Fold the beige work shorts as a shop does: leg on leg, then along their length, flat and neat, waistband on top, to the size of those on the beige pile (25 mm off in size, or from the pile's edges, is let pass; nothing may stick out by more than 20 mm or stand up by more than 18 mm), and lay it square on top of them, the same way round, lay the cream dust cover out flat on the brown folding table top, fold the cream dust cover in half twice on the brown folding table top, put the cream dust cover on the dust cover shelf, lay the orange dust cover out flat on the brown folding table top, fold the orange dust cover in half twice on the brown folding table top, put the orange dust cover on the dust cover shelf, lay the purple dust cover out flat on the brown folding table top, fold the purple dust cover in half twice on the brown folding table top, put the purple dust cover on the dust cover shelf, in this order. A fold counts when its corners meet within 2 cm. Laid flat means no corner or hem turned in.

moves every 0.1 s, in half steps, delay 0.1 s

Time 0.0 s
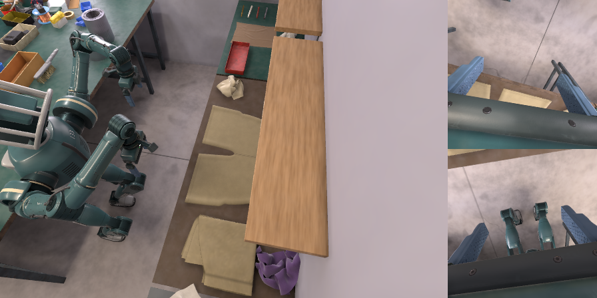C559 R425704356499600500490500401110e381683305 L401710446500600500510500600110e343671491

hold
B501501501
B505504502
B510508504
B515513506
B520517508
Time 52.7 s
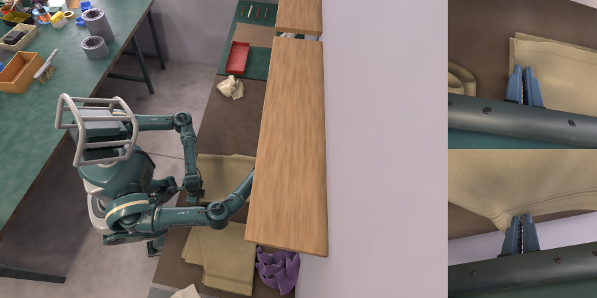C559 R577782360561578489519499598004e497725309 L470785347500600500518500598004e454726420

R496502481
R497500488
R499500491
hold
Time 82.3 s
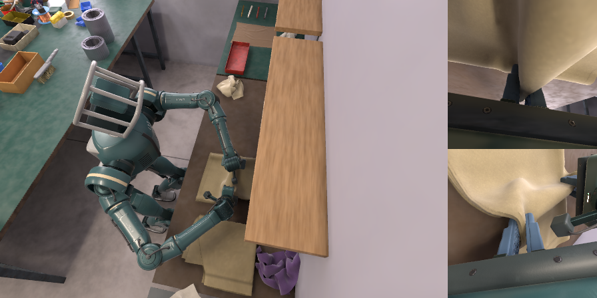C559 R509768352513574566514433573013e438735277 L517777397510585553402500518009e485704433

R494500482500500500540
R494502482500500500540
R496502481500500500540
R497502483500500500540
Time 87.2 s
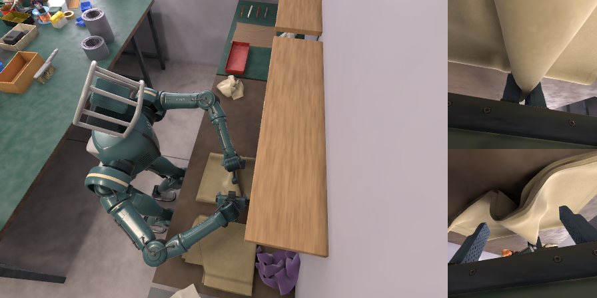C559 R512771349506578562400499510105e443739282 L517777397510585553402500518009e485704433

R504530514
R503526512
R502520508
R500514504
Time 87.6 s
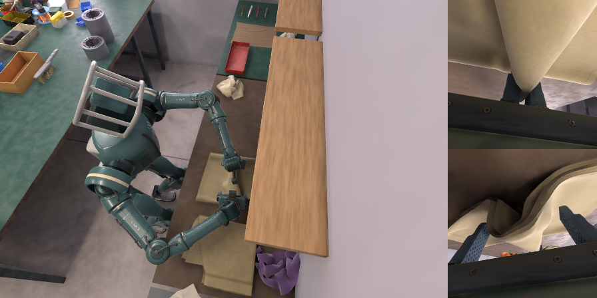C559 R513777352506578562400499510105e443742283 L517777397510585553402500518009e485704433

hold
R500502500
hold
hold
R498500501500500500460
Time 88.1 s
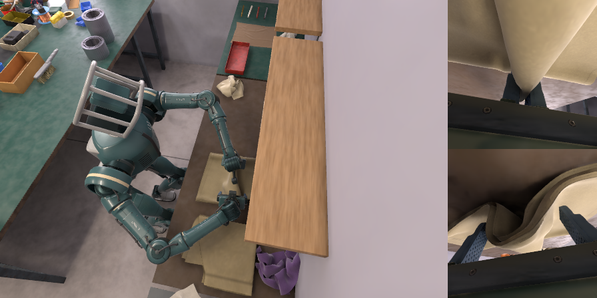C559 R513778352506578562401500510105e443742283 L517777397510585553402500518009e485704433

R497500502500500500460
R496500500500500500460
R494500501500500500460
R494500501500500500460
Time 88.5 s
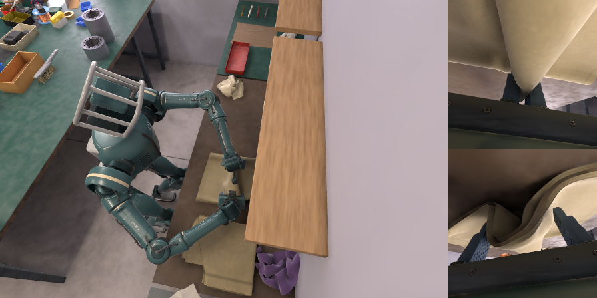C559 R512778352506578562401500510079e443742283 L517777397510585553402500518009e485704433

R496500500500500500490
R496500500500500500490
R497500502500500500490
R497500502500500500490
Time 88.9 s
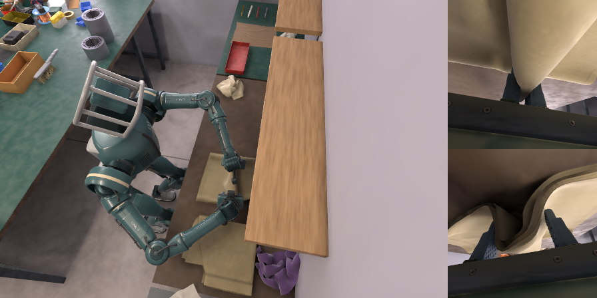C559 R511778352506578562400500510060e442743282 L517777397510585553402500518009e485704433

R497500502500500500490
R498500501500500500490
R500500500500500500490
R500500500500500500490
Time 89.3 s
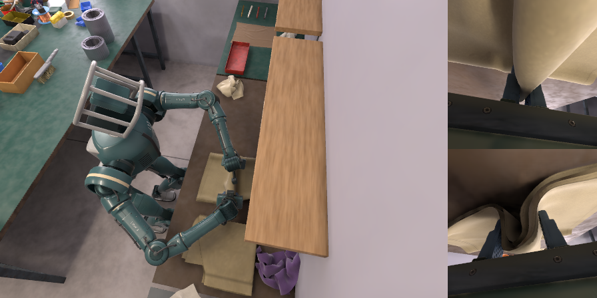C559 R511778353506578562401500510042e442743282 L517777397510585553402500518009e485704433

R500500500500500500490
R500500500500500500490
R500500500500500500490
R500500500500500500490
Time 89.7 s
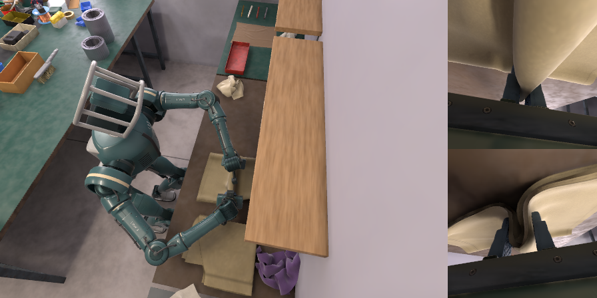C559 R511778353506578562401500510023e442743282 L517777397510585553402500518009e485704433

R500500500500500500490
R500500500500500500492
R500500500500500500492
R500500500500500500493
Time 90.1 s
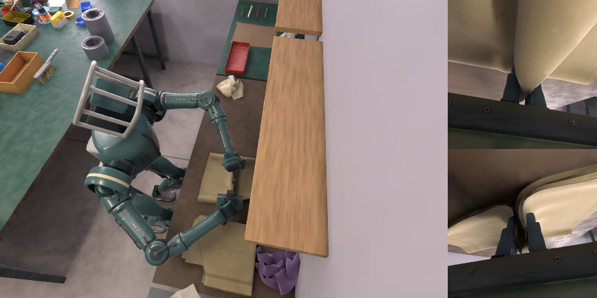C559 R511778353506578562401500510014e442743282 L517777397510585553402500518009e485704433

R500500500500500500493
R500498500500500500493
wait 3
R500496500 L500496500
R500484500e502478499 L500482500e501482502
R500466500e500460500 L500464500e501462502
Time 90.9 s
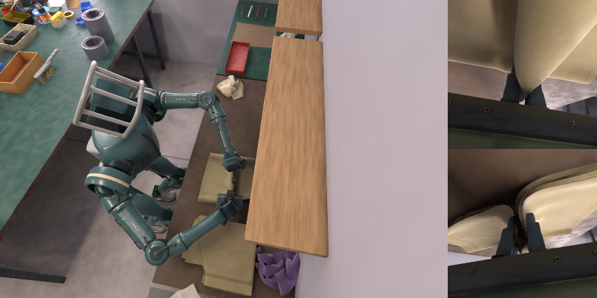C559 R511775353506578562401500510014e442741282 L517774397510585553402500518009e485703433

R499452498e500450500 L500452500e500452500
R497448499e500452500 L500450500e499450503
R499446498e502452499 L500448500e499450503
R500452500e503454501 L500452500e499454503
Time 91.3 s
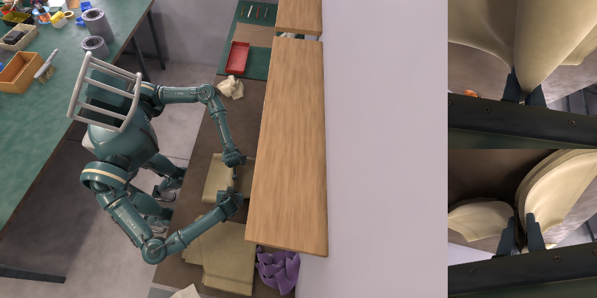C559 R510765353506578562401500510014e442730282 L517764397510585552402500518009e485692434

R500466500e501460502 L500464500e500460500
R500484500e500476500 L500482500e502476499
hold
hold
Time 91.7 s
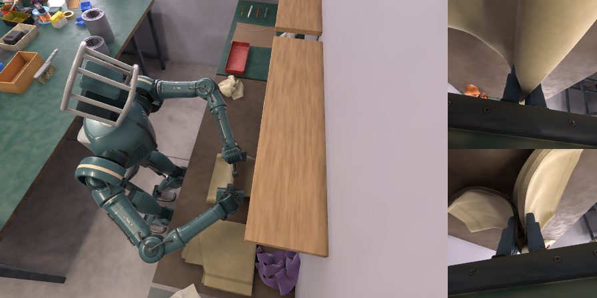C559 R510761353506578562401500510014e442725282 L517760397510585553402500518009e485687433

hold
hold
hold
R496484500 L497486502
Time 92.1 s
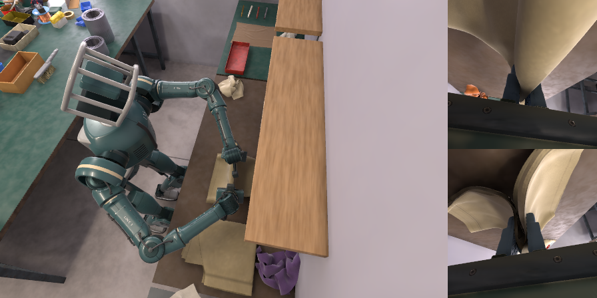C559 R511761353506578562401500510014e442725282 L517760397510585553402500518009e485687433

R492468502500502500500 L493470504
R490452503500504500500 L490452506499500498500
R486442504498506501500 L487440505
R483434503498506501500 L485434506
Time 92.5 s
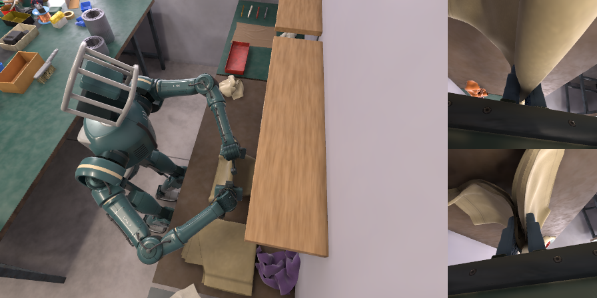C559 R508752353508579561401499513014e441721280 L515750398510585552402501519009e484681436

R480434502500506500500 L486436504e486460512
R479436503500508500500 L488436503500502500500e485460511
R476436502501508502500 L488436503500504500500e481454507
R476436502501508502500 L489436502500506500500e474448503
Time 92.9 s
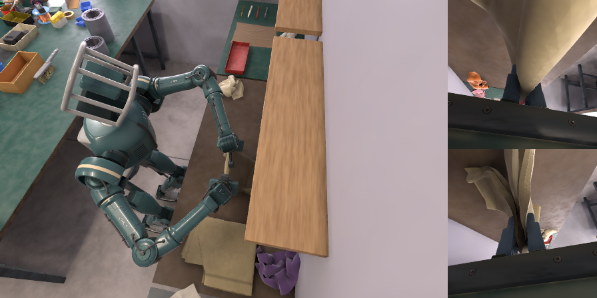C559 R504738354511579561402499519014e440715277 L512736399511585552402501520009e481672439

R477438500500512500500 L488438500500510500500e474454503
R474440499500512500500 L489440497501512502500e477462504
R469442499500514500500 L490442494500514500500e471456498
R469450499500516500500 L495450491500518500500e473460497
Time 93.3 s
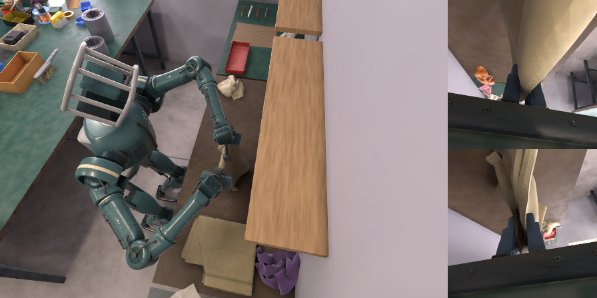C559 R498724354517579559404499528013e437709275 L509723398516585550404501528009e475662439

R468462500500520500500 L498460489500520500500
R473470502500522500500 L503470489500522500500
R478478501500524500500 L505478488500526500500
R478480501500526500500 L506480483500528500500
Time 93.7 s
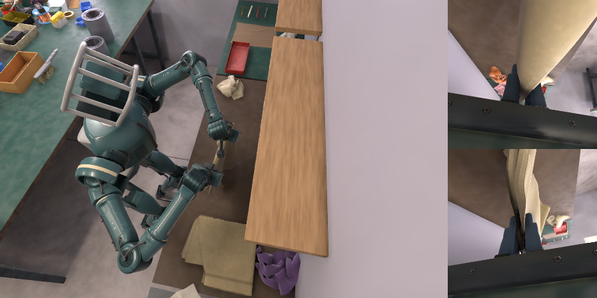C559 R492718354527579555410500544009e433705272 L510716396524585547410501545009e472658440

R476482502502526499500 L509482479500528500500
R473484502502528499500 L509484476500526500500
R473486502500526500500 L508488474500526500500
R473490502500524500500 L509490476500524500500
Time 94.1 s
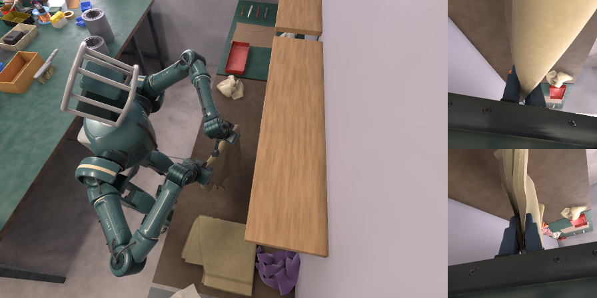C559 R486714354538579549421500561009e429701269 L512713391533585541421500562009e471658439

R476492502500520500500 L509492479500522500500
R482494501500516500500 L508494482499516498500
R488496500501512502500 L505496488499512498500
R495498499 L503498494
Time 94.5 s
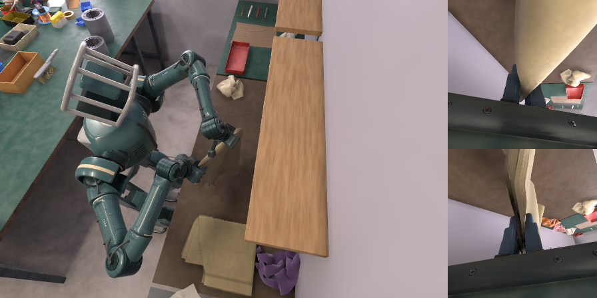C559 R482713354543579544429499571009e427699269 L513712387538585537430501571009e471658438

hold
hold
hold
hold
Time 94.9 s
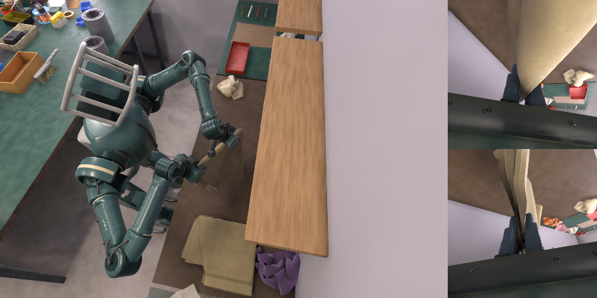C559 R482713354543579544430499571009e427699269 L514712386539585536430501572009e471658438

hold
hold
hold
hold
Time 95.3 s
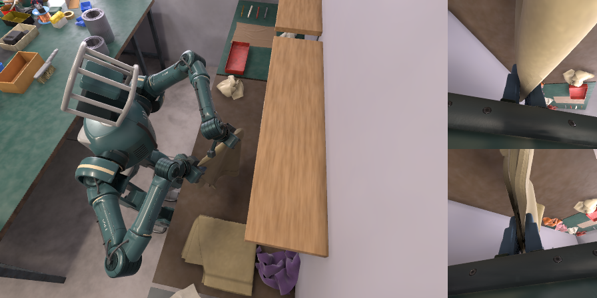C559 R482713354543579544430499571009e427699269 L514712387539585536430501572009e471658438

hold
hold
hold
hold
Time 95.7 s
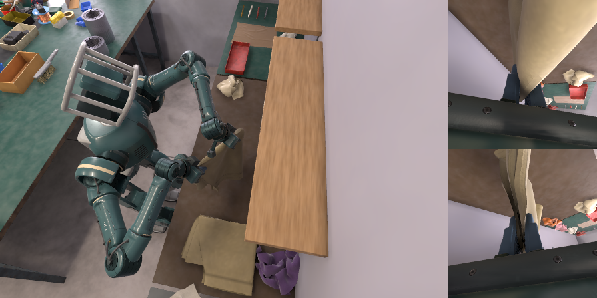C559 R482713354543579544430499571009e427699269 L514712387539585536430501572009e471658438

hold
hold
hold
hold
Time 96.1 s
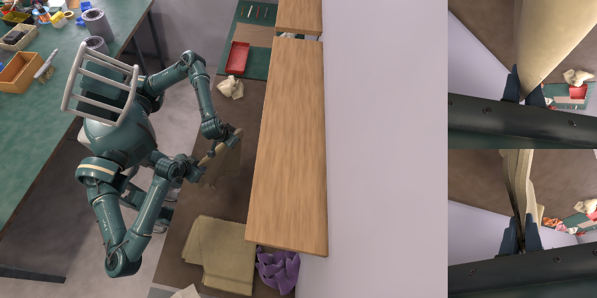C559 R482713354543579544430499571009e427699269 L514712387539585536430501572009e471658438

hold
hold
hold
hold
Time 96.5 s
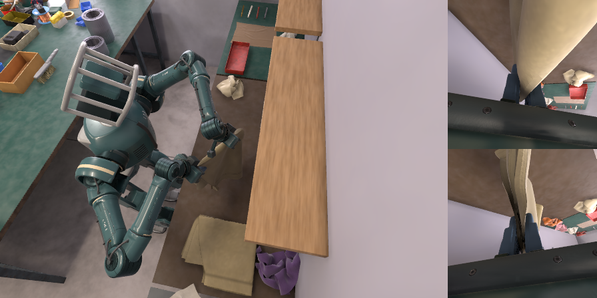C559 R482713354543579544430499571009e427699269 L514712387539585536430501572009e471658438

hold
hold
hold
hold
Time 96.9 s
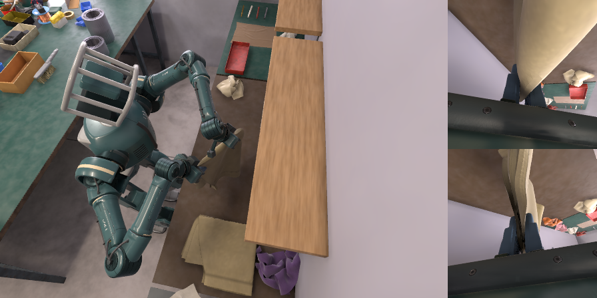C559 R482713354543579544430499571009e427699269 L514712387539585536430501572009e471658438

hold
hold
hold
hold
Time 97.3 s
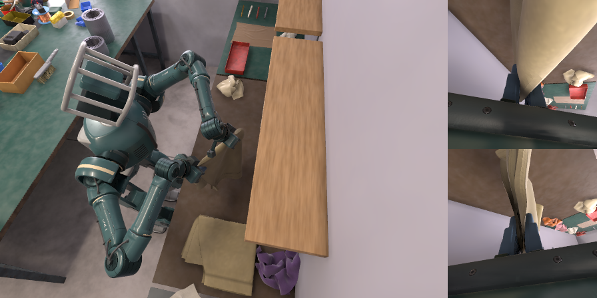C559 R482713354543579544430499571009e427699269 L514712387539585536430501572009e471658438

hold
hold
hold
hold
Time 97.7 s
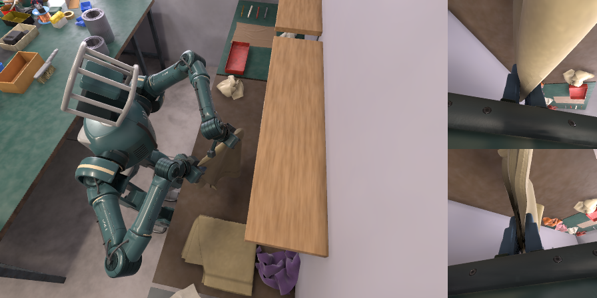C559 R482713354543579544430499571009e427699269 L514712387539585536430501572009e471658438

hold
hold
hold
hold
hold
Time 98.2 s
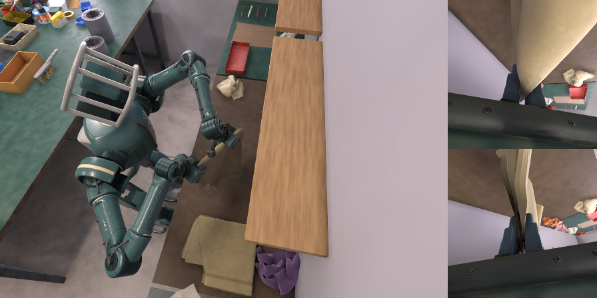C559 R482713354543579544430499571009e427699269 L514712387539585536430501572009e471658438

hold
hold
hold
hold
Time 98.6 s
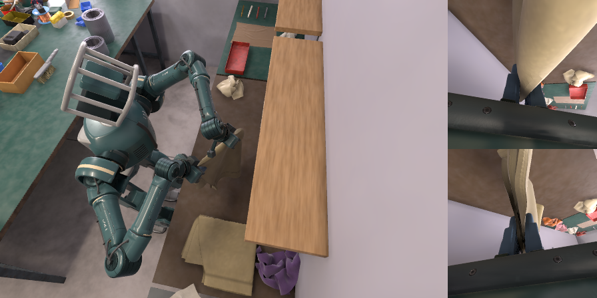C559 R482713354543579544430499571009e427699269 L514712387539585536430501572009e471658438

hold
hold
hold
hold
hold
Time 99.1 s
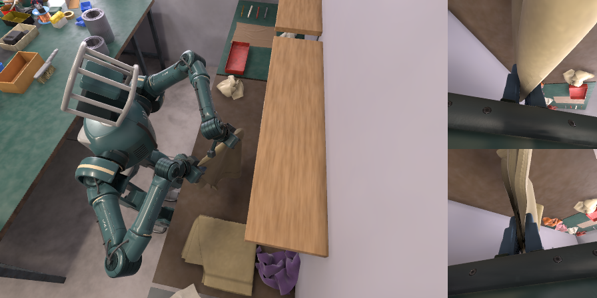C559 R482713354543579544430499571009e427699269 L514712387539585536430501572009e471658438

hold
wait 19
B500499499
B501496496
B502491490
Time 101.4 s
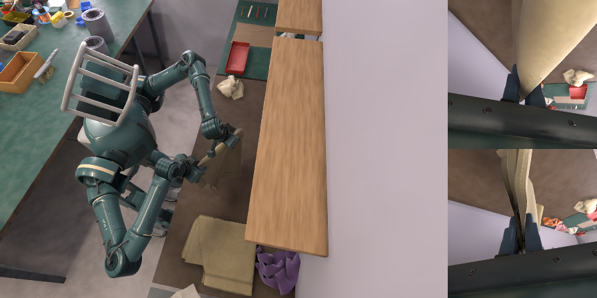C559 R482713354543579544430499571009e427699268 L514712386539585536430501572009e472658437

R499500498 B503486482
B503481475
B504476470
B505472465
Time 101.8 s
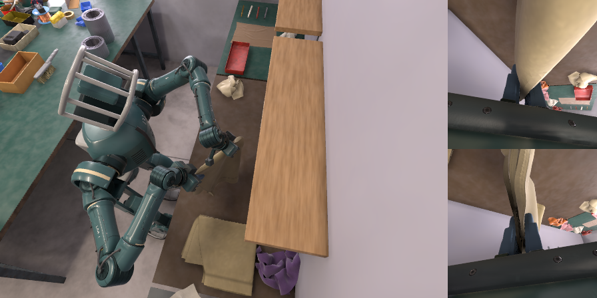C559 R479713342546579541434499575009e418699257 L513712372541585534435501576009e474658423

B506469461
B506467458
B506465456
B506464454
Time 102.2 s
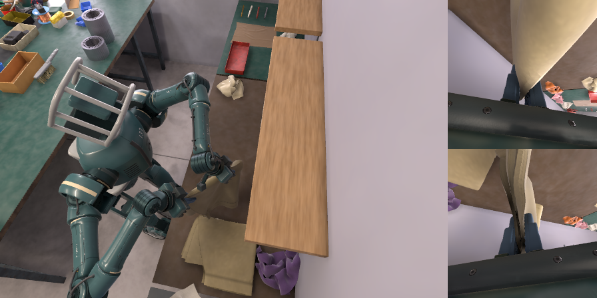C559 R472713317551579535444499583009e400699240 L509712343545585529444501583009e477658398

B506463453
B506464454
B505466457
B505468460
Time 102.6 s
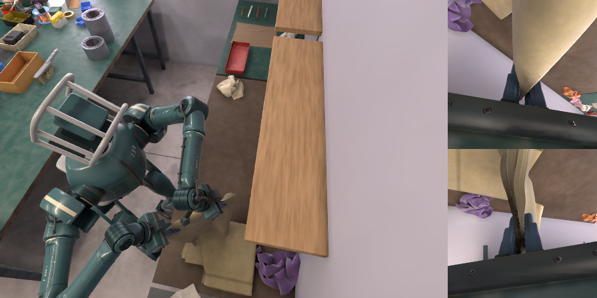C559 R459713290555579528456499590009e377699224 L499712310548585522457501590009e475658369

B505471464
B505475468
B504479473
B503484480
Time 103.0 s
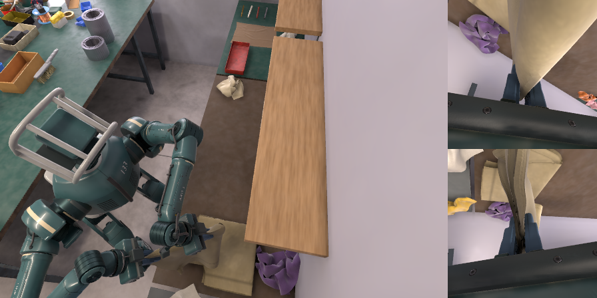C559 R447713270558579522466499594009e360699215 L489712286550585517466501594009e472658349

B502490487
B501495493
hold
hold
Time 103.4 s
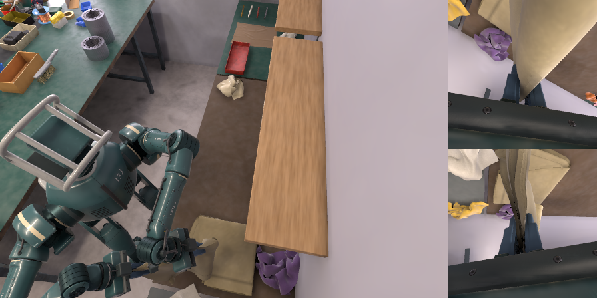C559 R442713264558579520469499595009e355699213 L485712279551585515470501595009e471658344

hold
hold
hold
hold
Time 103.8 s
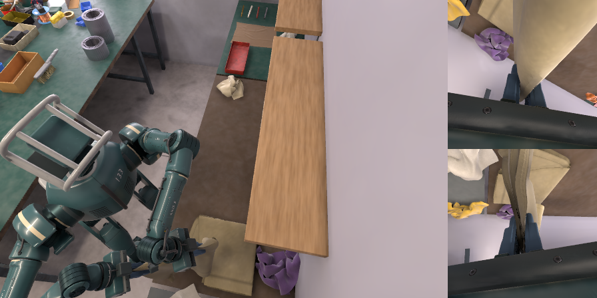C559 R442713265558579520469499595009e355699213 L485712279551585515470501595009e471658344

hold
hold
hold
hold
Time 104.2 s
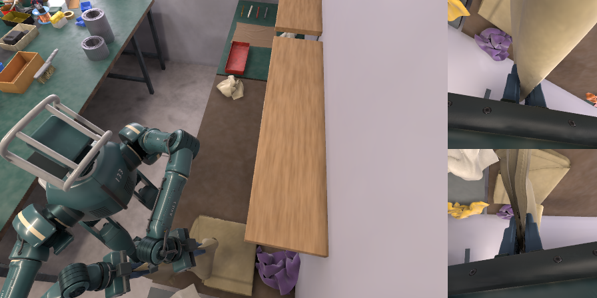C559 R442713265558579520469499595009e355699213 L485712279551585515470501595009e471658344

hold
hold
hold
R500500500 L502500499
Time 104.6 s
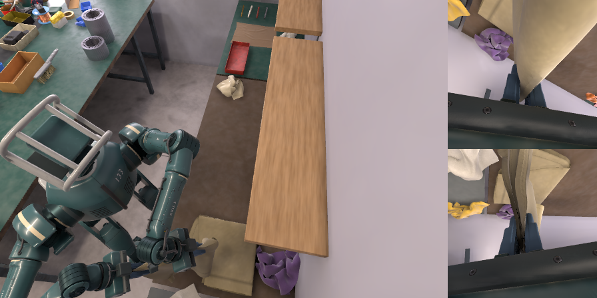C559 R442713265558579520469499595009e355699213 L485712279551585515470501595009e471658344

R505500497500504500500 L507500492500504500500
R514500492500506500500 L514500480500506500500
R521500488500510500500 L524498470500510500500
R526500485500514500500 L533498460500514500500
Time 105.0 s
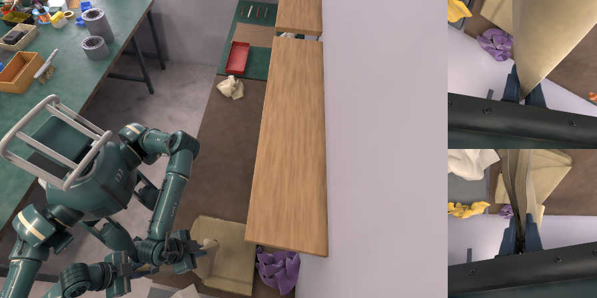C559 R444713263559579518472499596009e357699213 L487712276551585514473501596009e471660342

R529500483500516500500 L535500457500514500500
R529500483499516498500 L535500457500516500500
R529500483499516498500 L535500457500518500500
R530500485500518500500 L536498458499518498500
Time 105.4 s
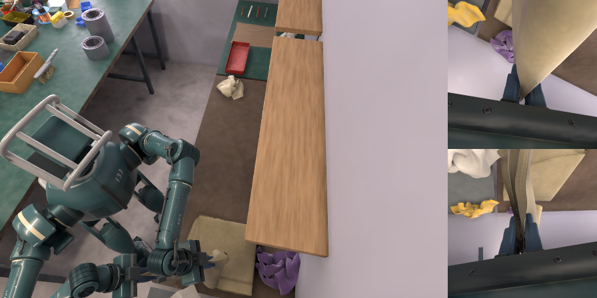C559 R452713260561578510485499599009e362698213 L496712266552585507485500599009e471664337

R530500485500520500500 L536498458501518497500e490516475
R531500486499520498500 L535498457502520499500e488518475
R531500486499518498500 L535500457500520500500e492522474
R532502488500518500500 L537502460499518498500e493524476
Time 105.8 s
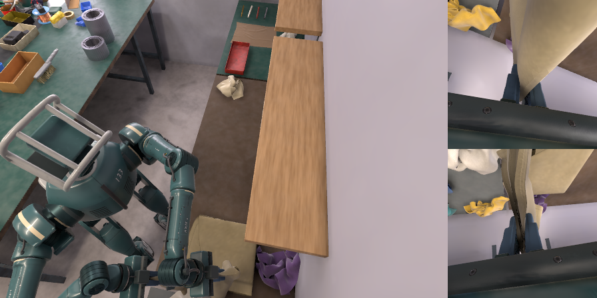C559 R458714257562578502497499600009e368696215 L503712258553585502498500600009e469669331

R533506490500518500500 L537504460499516498500
R533508490500516500500 L534508459500516500500
R532510491500516500500 L533510465500516500500
R528512493500516500500 L530510471499516498500
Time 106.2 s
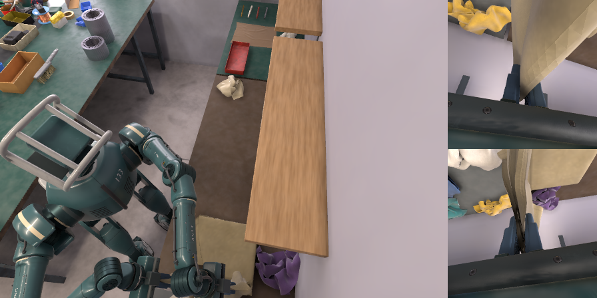C559 R465715255562579494510499599009e375696216 L511714249553585495510499600009e466676324

R520510495499512498500 L521508481497512499500
R512508497499508498500 L514508488499508498500
R503504498500504500500 L508504493499506498500
R500500500 L502502499500502500500
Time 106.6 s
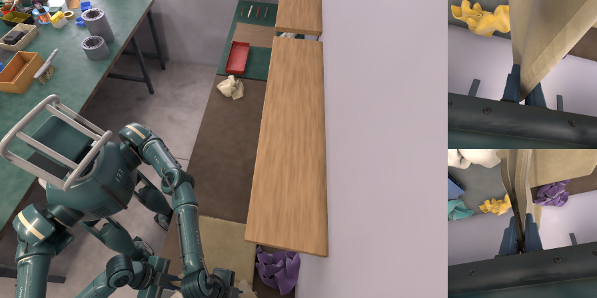C559 R470717254561578489518499598009e378696218 L515716246553585491518500598009e466680322

hold
hold
hold
hold
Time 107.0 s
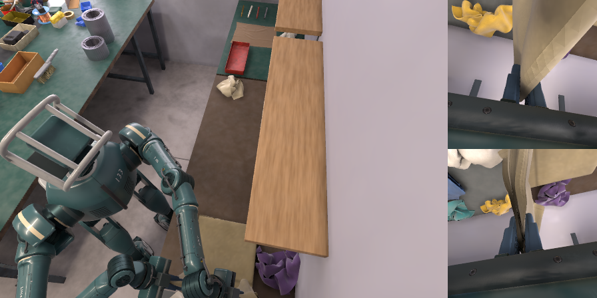C559 R470717254561578489518499598009e378696218 L515716246552585490518500598009e466680322

hold
L502498499
hold
hold
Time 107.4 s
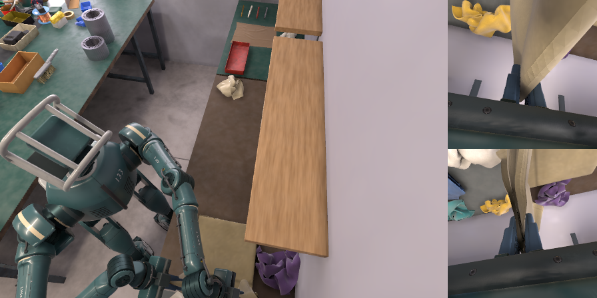C559 R470717254561578489518499598009e378696218 L515716245552585490518500598009e465680322

hold
hold
hold
hold
